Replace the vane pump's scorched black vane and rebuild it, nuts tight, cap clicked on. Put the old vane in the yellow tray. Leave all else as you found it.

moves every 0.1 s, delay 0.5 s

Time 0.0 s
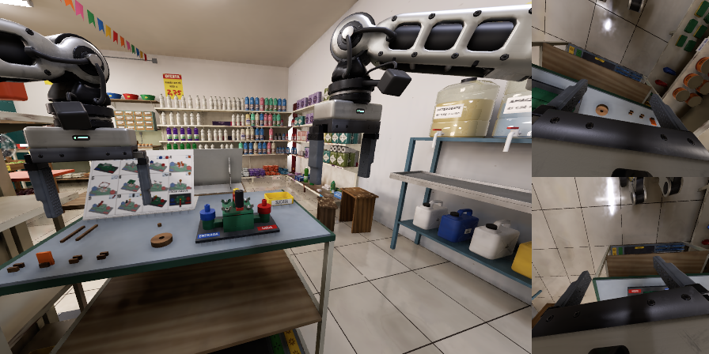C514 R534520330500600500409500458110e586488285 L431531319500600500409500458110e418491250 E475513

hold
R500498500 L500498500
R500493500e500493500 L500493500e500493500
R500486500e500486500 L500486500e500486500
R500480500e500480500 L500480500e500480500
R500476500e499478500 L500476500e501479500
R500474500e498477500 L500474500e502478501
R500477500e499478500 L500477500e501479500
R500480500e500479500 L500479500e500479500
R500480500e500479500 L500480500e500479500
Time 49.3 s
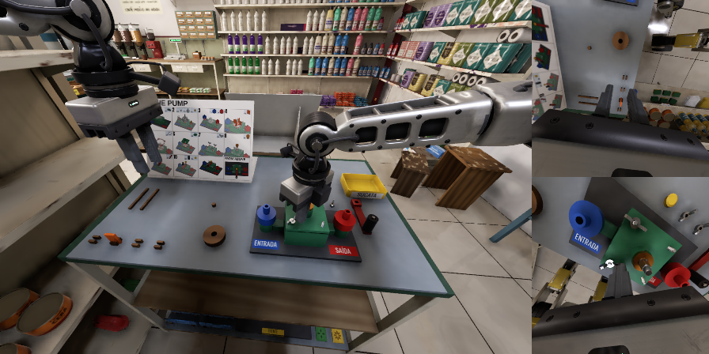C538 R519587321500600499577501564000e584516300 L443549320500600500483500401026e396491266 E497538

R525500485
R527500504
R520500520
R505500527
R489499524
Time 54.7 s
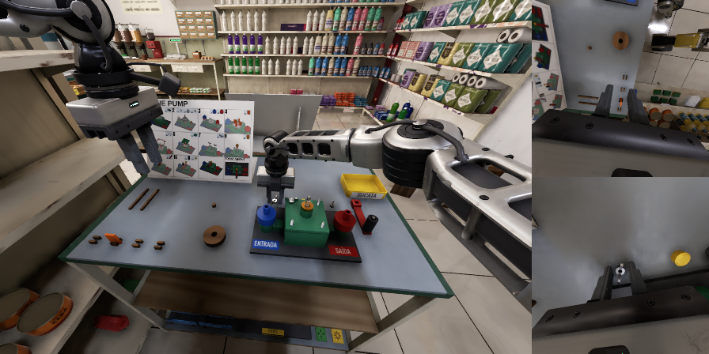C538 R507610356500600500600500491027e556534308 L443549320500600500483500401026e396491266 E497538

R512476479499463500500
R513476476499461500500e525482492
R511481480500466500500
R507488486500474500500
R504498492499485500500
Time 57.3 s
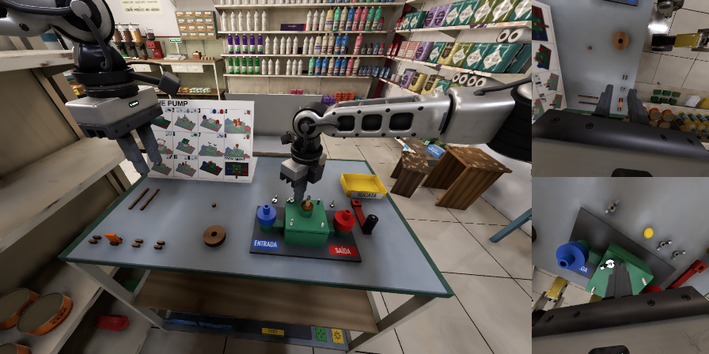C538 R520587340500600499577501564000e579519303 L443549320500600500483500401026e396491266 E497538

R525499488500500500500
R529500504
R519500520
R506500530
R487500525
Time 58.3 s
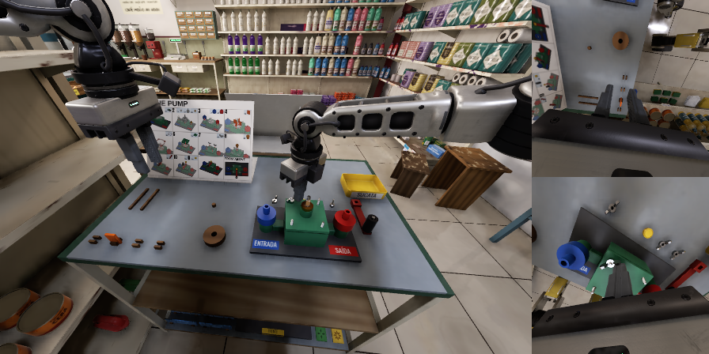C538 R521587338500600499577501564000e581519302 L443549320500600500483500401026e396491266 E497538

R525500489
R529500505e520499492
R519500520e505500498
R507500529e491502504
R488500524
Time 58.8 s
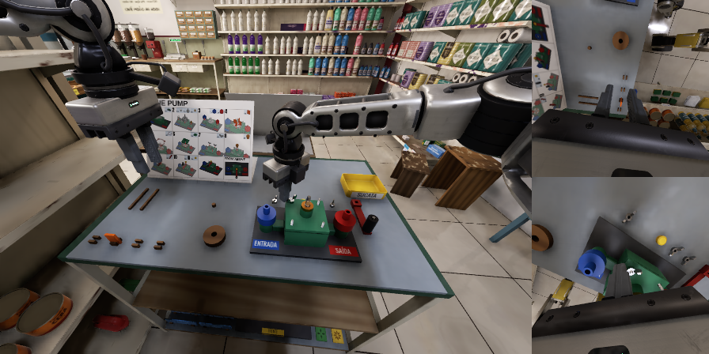C538 R513587334500600500577500564000e578518303 L443549320500600500483500401026e396491266 E497538

R475500515
R472500496
R480500480
R495499472
R513499474
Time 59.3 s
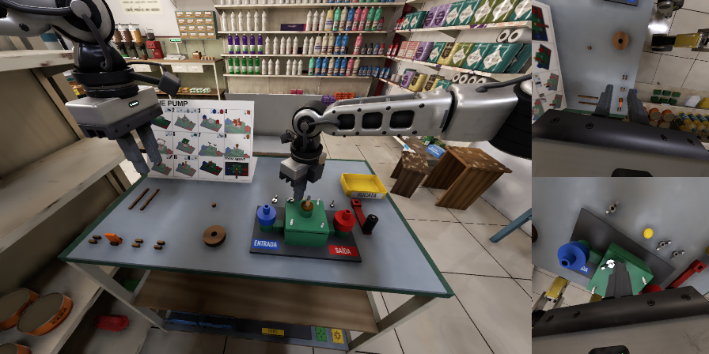C538 R521587338500600499576501564000e581518302 L443549320500600500483500401026e396491266 E497538

R525500488
R529500504
R519500520
R507500529
R487500525
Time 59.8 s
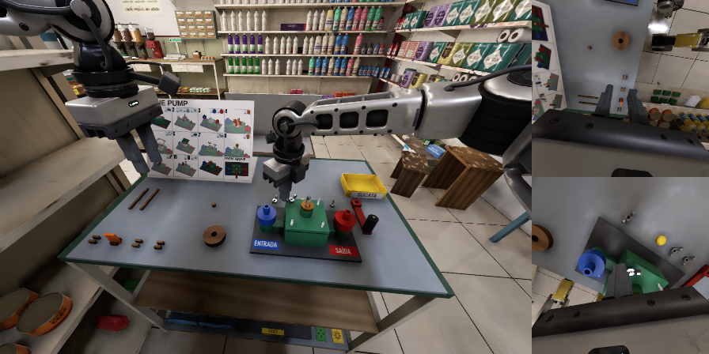C538 R512587335500600500577500564000e575517304 L443549320500600500483500401026e396491266 E497538

R474500514
R472500495
R480500480e492493501
R495499473
R511498476
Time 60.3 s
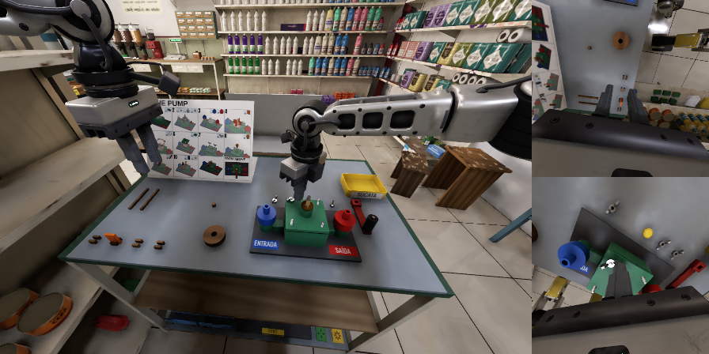C538 R521587338500600500577500564000e581518302 L443549320500600500483500401026e396491266 E497538

R511494486
R503489498
R502490510
R507496518500500500527
R507500514
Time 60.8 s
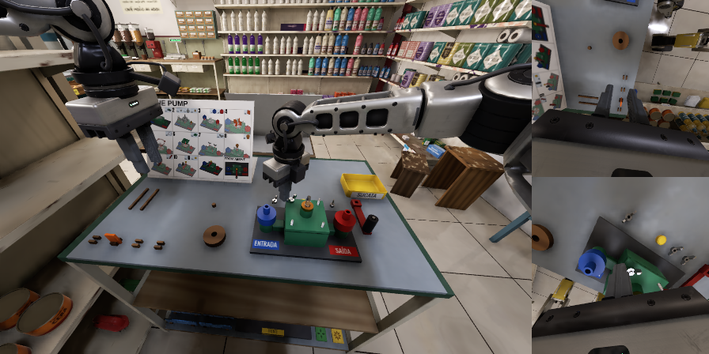C538 R513586334500600500577500564000e578517303 L443549320500600500483500401026e396491266 E497538

hold
hold
hold
hold
R499508500500502500500
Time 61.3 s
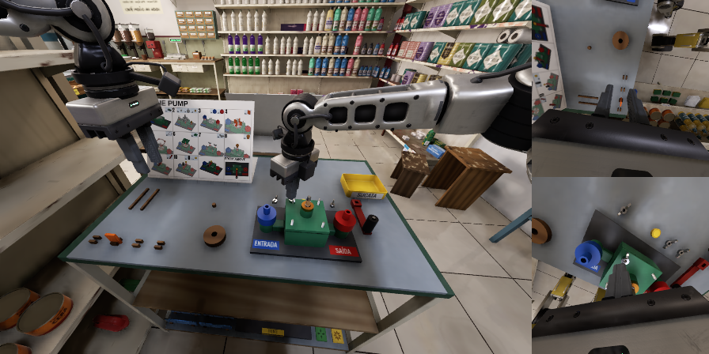C538 R516583336500600500577500564009e579516302 L443549320500600500483500401026e396491266 E497538

R499515500500503500500
R500515500499503500500
R500510500500503500500
R500506500
R500503500500500500473
hold
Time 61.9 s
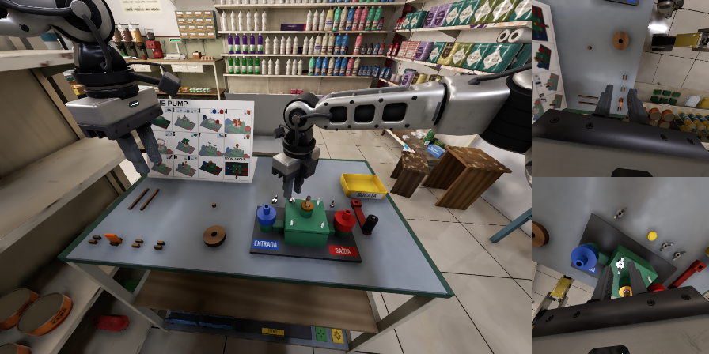C538 R516584337500600500577500563027e579516302 L443549320500600500483500401026e396491266 E497538

hold
hold
R500499500
R500492500
R500483500
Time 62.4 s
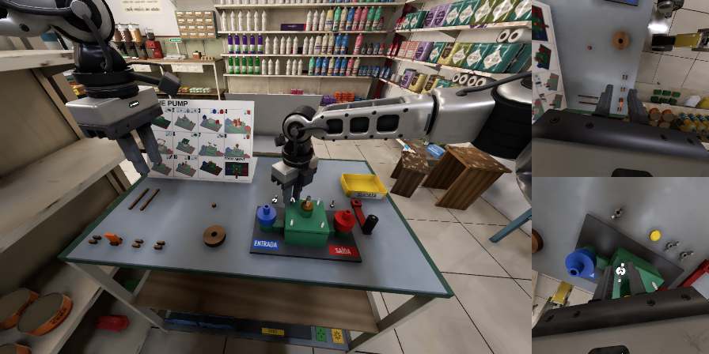C538 R517589337500600500580500560013e578519303 L443549320500600500483500401026e396491266 E497538

R500478501
R500481505500502500500
R501493512500511500500
R502508518500521500500
R503524525500531499500
R503533530500538500500
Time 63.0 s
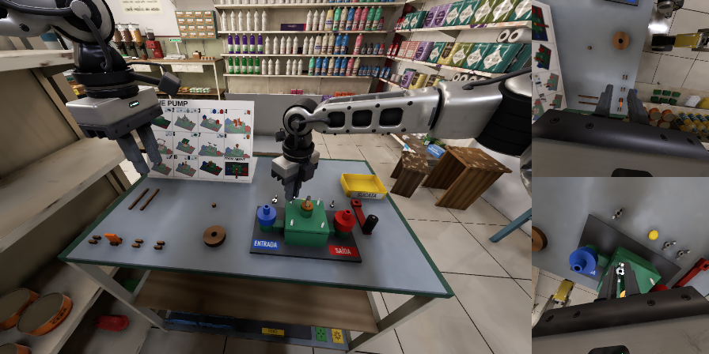C538 R516585337500600500580500561013e579517303 L443549320500600500483500401026e396491266 E497538

R503538528500538500500
R503539523501532500500e484520507
R502540516501519500500e487520505
R501537510e490521504
R500527505e492515503
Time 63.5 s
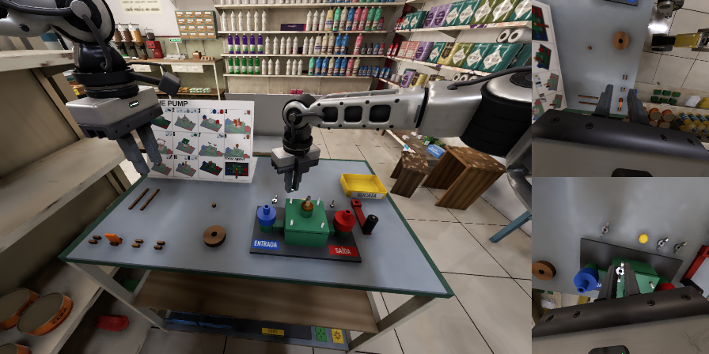C538 R518589348500600499598500521013e573520305 L443549320500600500483500401026e396491266 E497538

R500516501
R500508500
R500504500500500500514
hold
hold
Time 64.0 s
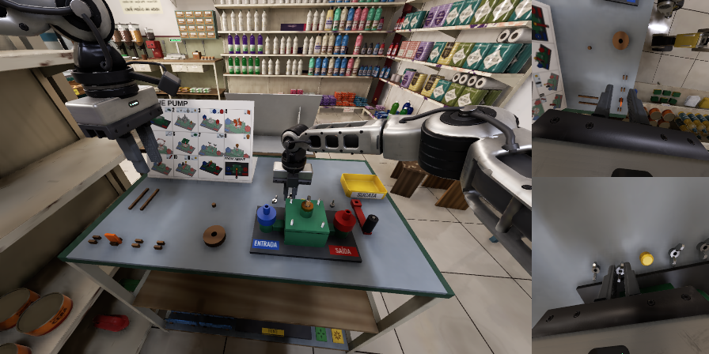C538 R518607355500600499600500491013e568529307 L443549320500600500483500401026e396491266 E497538

hold
hold
hold
R500489500
R500476499
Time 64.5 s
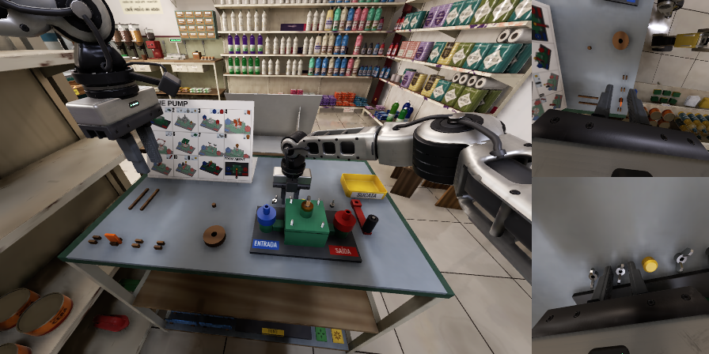C538 R518611356500600500600500491027e566532307 L443549320500600500483500401026e396491266 E497538

R501461498
R501453496
R502450490
R504452482
R506454474
R507456470500500500523
R507458469
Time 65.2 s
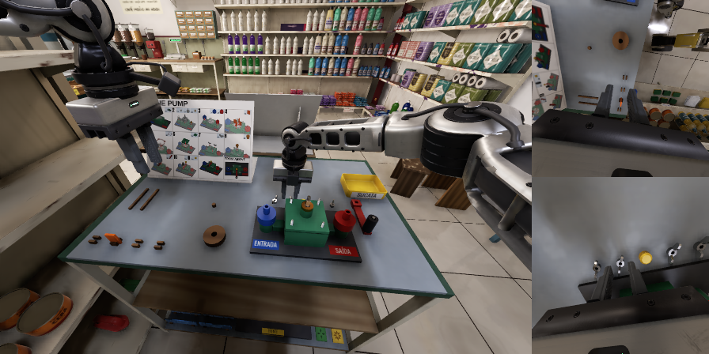C538 R519599355500600500600500491027e569524306 L443549320500600500483500401026e396491266 E497538

R507459469
R507463471
R506468475e511481486
R504480480
R503495484
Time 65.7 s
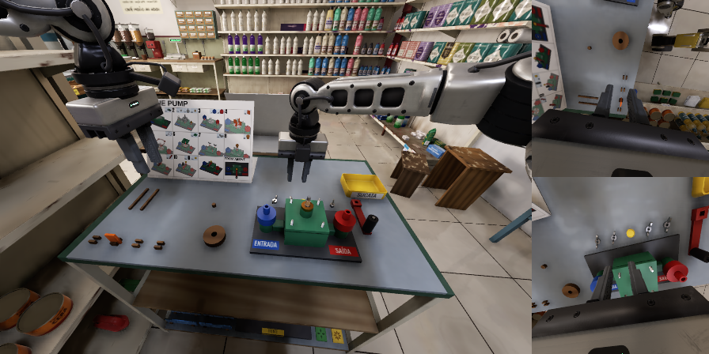C538 R521574343500600501600500491050e580510300 L443549320500600500483500401026e396491266 E497538

R503518489
R502537493
R501549495
R500551497
R500546499
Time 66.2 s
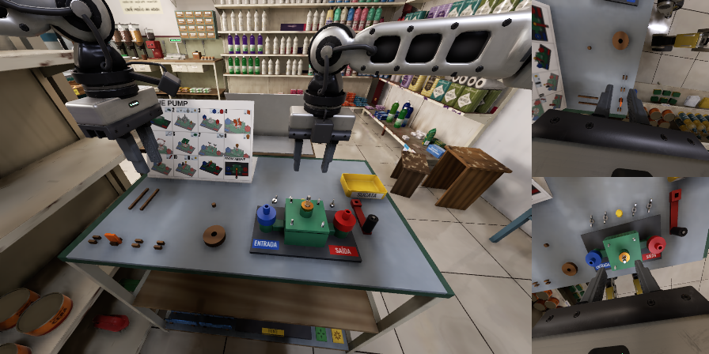C538 R524558330500600501600500491050e587502293 L443549320500600500483500401026e396491266 E497538

R500538500
R500525500
R500514500
R500506500
R500504500
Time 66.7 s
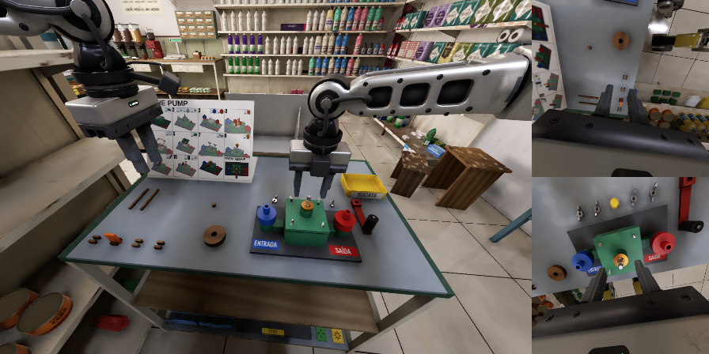C538 R525579327500600500600500491050e589512296 L443549320500600500483500401026e396491266 E497538

hold
hold
R500499500500500500460
R500499500500500500460
R500500500500500500465
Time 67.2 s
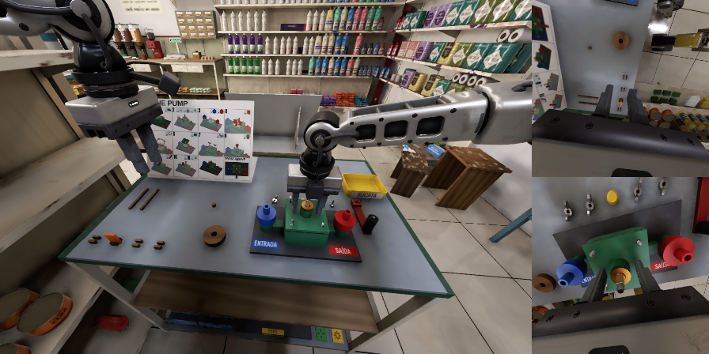C538 R525589327500600500600500491050e588515298 L443549320500600500483500401026e396491266 E497538

hold
hold
hold
R500492500e499491498
R500484500e499489497
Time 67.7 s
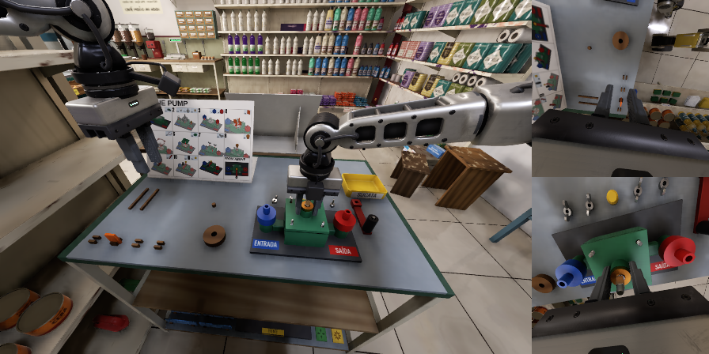C538 R525589327500600500600500491031e588515298 L443549320500600500483500401026e396491266 E497538

R499475500
R500470500
R500465501
R500462501
R499462500
R501467499
R511481495
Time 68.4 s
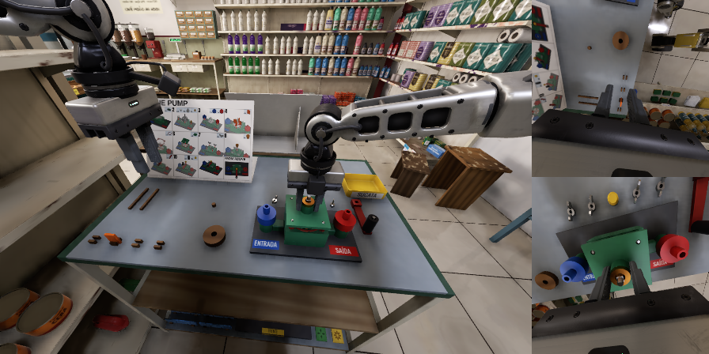C538 R525583327500600500600500491032e589511296 L443549320500600500483500401026e396491266 E497538

R523495491
R537507486
R545513482e538510474
R549517480e541514468
R549517479e539518465
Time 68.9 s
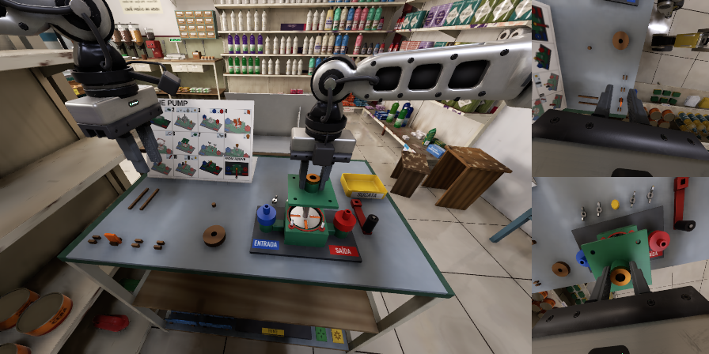C538 R525565326500600500600500491032e591505293 L443549320500600500483500401026e396491266 E497538

R550518479e537522462
R549519480e533524460
R546525481e527526461
R541531483
R532539487
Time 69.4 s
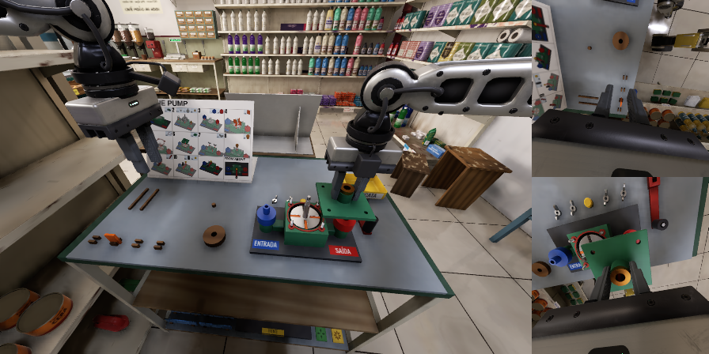C538 R547571318499600500600501491032e611512278 L443549320500600500483500401026e396491266 E497538

R523546490
R513545494
R506539497
R502527499
R500515500
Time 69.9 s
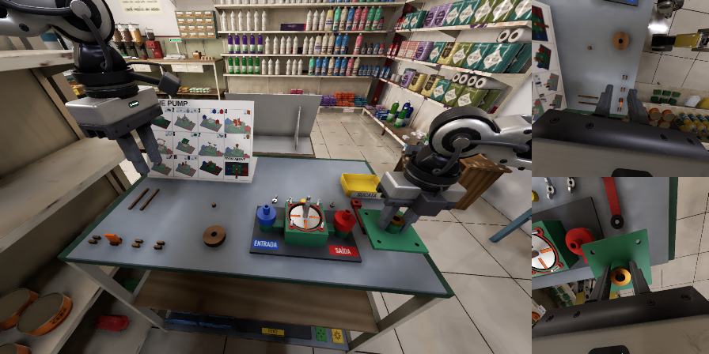C538 R569583309500600500600500491032e623523261 L443549320500600500483500401026e396491266 E497538

R499505501
R500503500500500500518
hold
hold
hold
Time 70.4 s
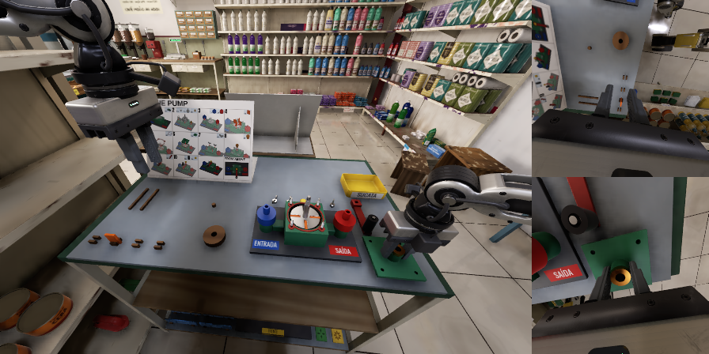C538 R576606306500600500600500491032e625530257 L443549320500600500483500401026e396491266 E497538

hold
hold
R500488500 L512502501
R500474500 L525504502500499500500
R501459501 L540506503
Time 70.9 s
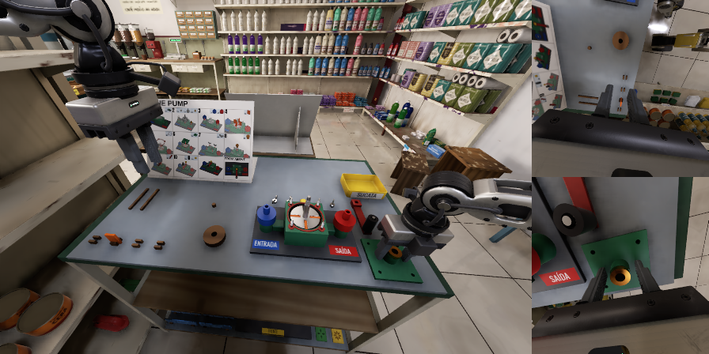C538 R576608306500600500600500491050e625531258 L443549320500600500483500401026e396491266 E497538

R502450502 L550508503500498500500e533491522
R504452505 L554509504e539492523
R506460509499500500468 L555509504500498499500e541495522
R510470516 L555509504e542498521
R514478521 L555509504500498499500e544500520
R513486519 L555509504
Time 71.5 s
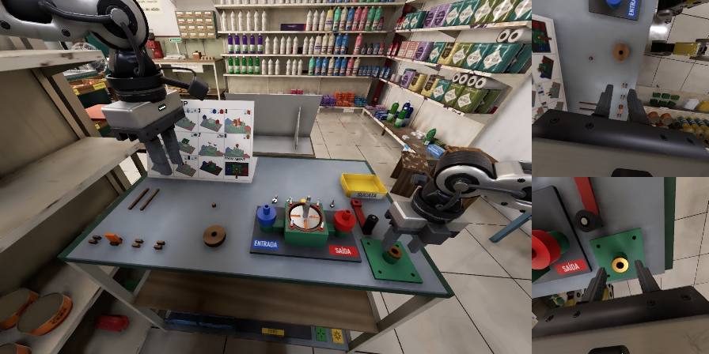C538 R577595307500600500600500491050e626530255 L456551321500600500484500401026e402489271 E497538

R508491513 L555509504500499500500
R504495506 L555509504501499500500
L555510504501498500500
R500500500 L554511504501498499500e550513507
L552513503500498499500e549516504
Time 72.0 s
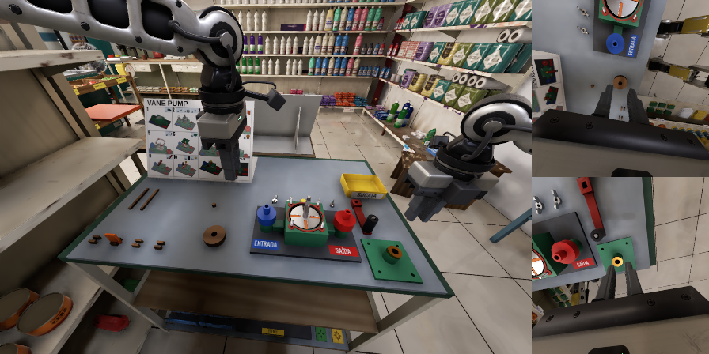C538 R582577314499600500600500491018e625526256 L485556323500600500488500401026e424487283 E497538

L542519503
L529525502
L515523502
L505516501
L501507501
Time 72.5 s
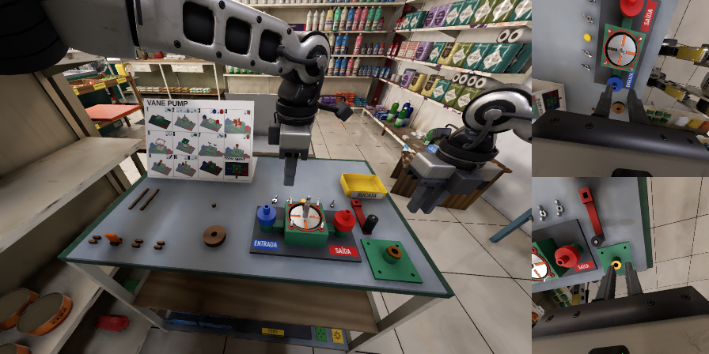C538 R583575316500600500600500491018e625525258 L517562326500600500491500400026e456494290 E497538

hold
hold
hold
L499507501
L498514501500499500500
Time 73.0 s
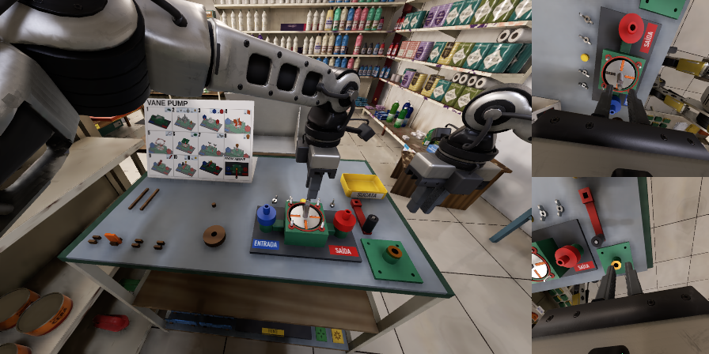C538 R583575316500600500600500491018e625525258 L525572326500600500491500400026e464501292 E497538

L499520500
L499520500e498513507
L500516499e497512506
L500508500
L500504500501500500500
L500503500
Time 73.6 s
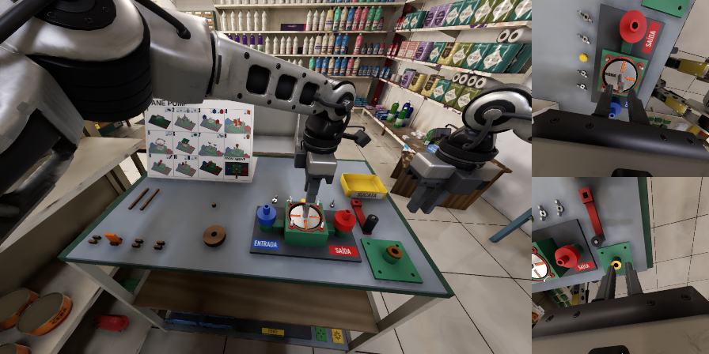C538 R583575316500600500600500491018e625525258 L525576327500600500492500400026e464502292 E497538

hold
hold
L500500500500500500474
hold
hold
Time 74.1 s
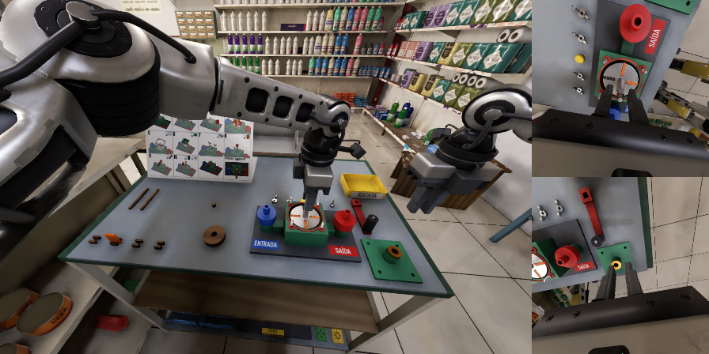C538 R583575316500600500600500491018e625525258 L525582326500600501492501400026e463507294 E497538

hold
hold
hold
L500494500
L500489500
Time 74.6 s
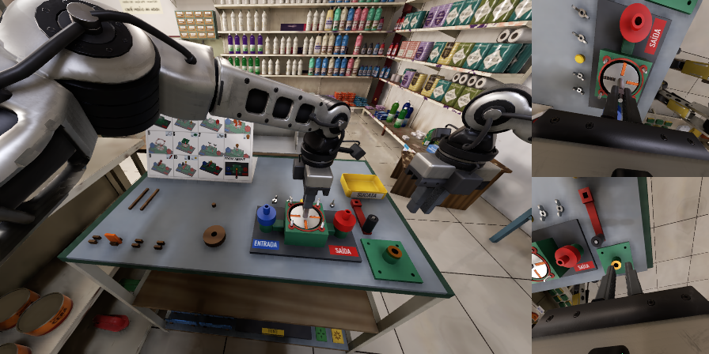C538 R583575316500600500600500491018e625525258 L525582326500600500492500400009e463507294 E497538

R500500500 L499483501
L499482501
L500480501
L501480500
L500475500
L499470499
L494463499
L485461499
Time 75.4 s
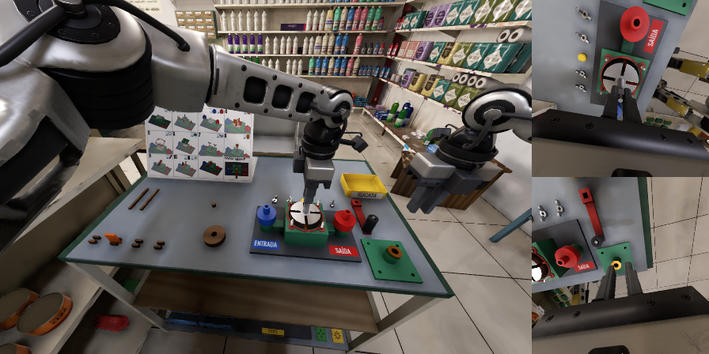C538 R583575316500600500600500491018e625525258 L524577327500600500492500400009e462504294 E497538

L469471499
L454486499
L446496498e450486496
L444499498e450489493
L444500497e451493491
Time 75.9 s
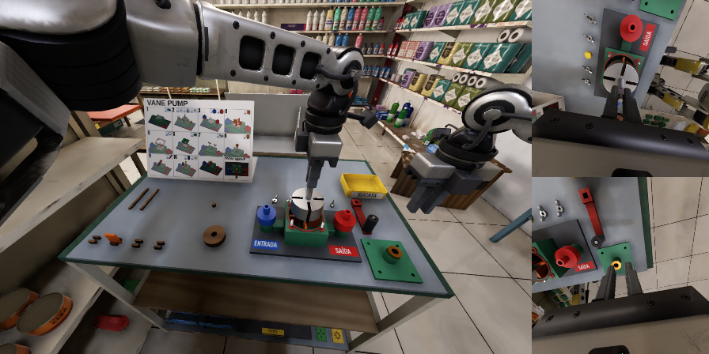C538 R583575316500600500600500491018e625525258 L524563326500600500492500400009e461499291 E497538

L443500498e451497489
L443500498e453499486
L444500498e455501484
L450500498e461503484
L458499498e468504486
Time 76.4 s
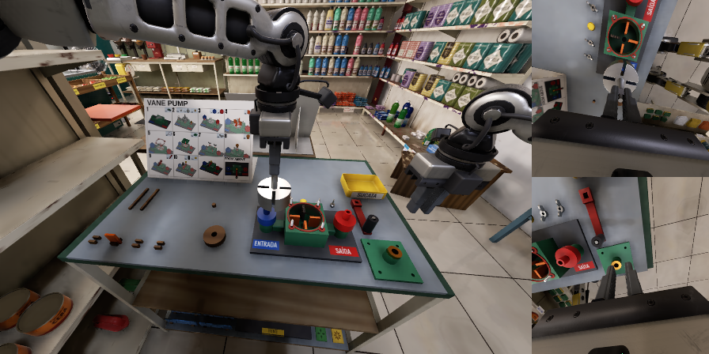C538 R583576316500600500600500491018e625525258 L500556326500600501492501400009e439491289 E497538

L471499498e479503490
L482499499e488502494
L492499500e495501497
Le499500499
hold
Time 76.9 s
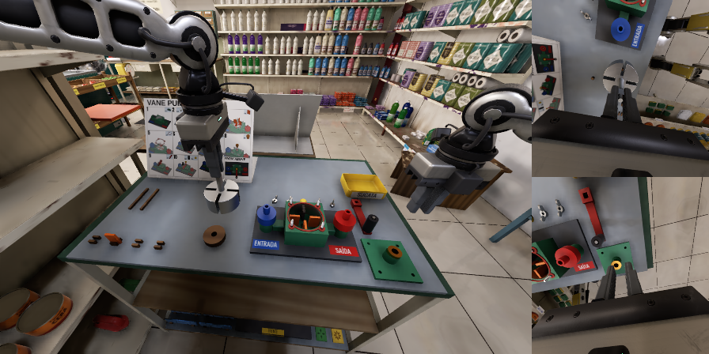C538 R583575316500600500600500491018e625525258 L471556324500600501492501400009e414491281 E497538

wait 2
R488500503
R475500507
R460501511
R451501514
R446501516e472482542
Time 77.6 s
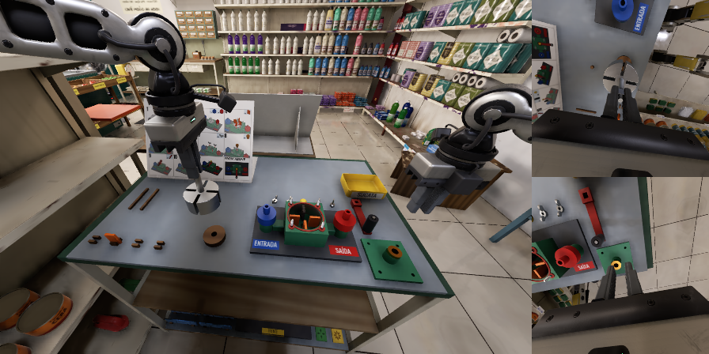C538 R583575316500600500600500491018e625525258 L462557324500600501492501400009e407492278 E497538

R445500516501499500500
R445500515
R445502515
R446506515
R449511515
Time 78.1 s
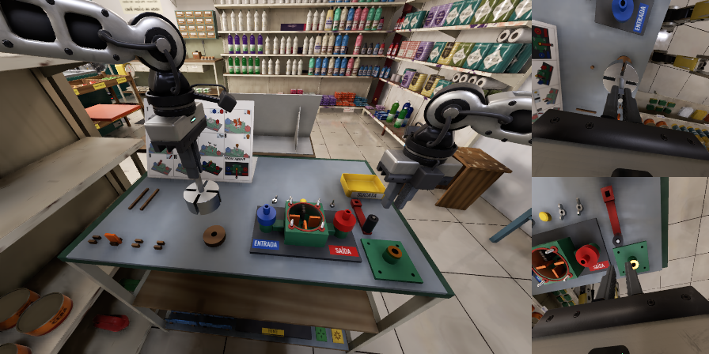C538 R568576321500600499600500491018e618520270 L462557324500600501492501400009e407492278 E497538

R460521511e466504524
R473527508e475508517
R487524504e488509509
R496517501e495506504
R500509500e499503501
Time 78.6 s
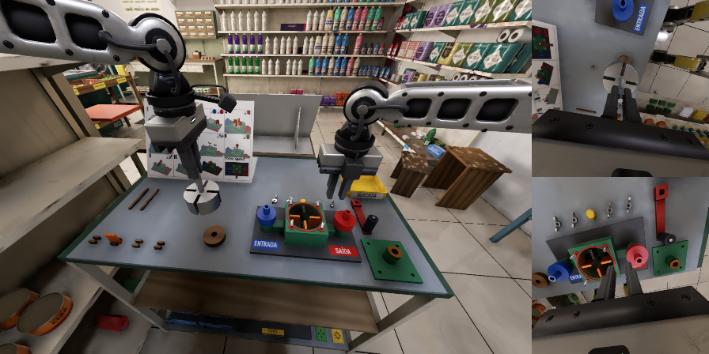C538 R538577329501600500600499492018e599514291 L462557324500600501492501400009e407492278 E497538

R500503500500500500500
hold
hold
R500509501
R500518501
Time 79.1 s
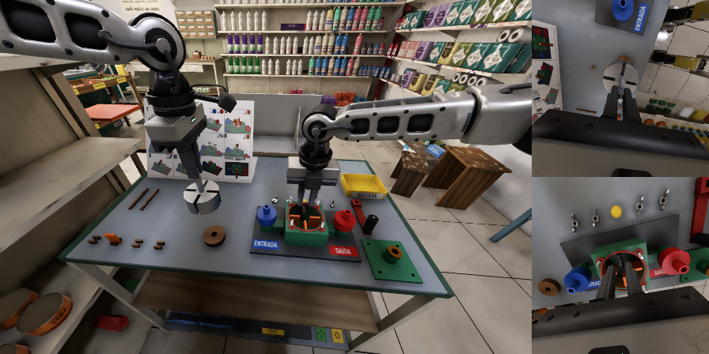C538 R525589333500600500600500492018e587517299 L462557324500600501492501400009e407492278 E497538

R500519500
R500513500
R500507500
R500504500
hold
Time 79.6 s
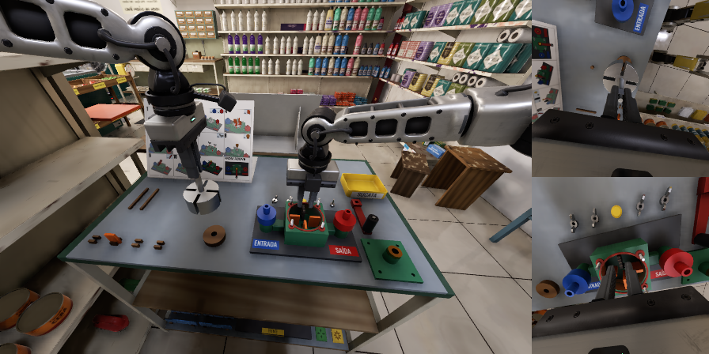C538 R525590333500600500600500492018e587518299 L462556324500600501492501400009e407492278 E497538

hold
R501499500500500500482
hold
R500500499
hold
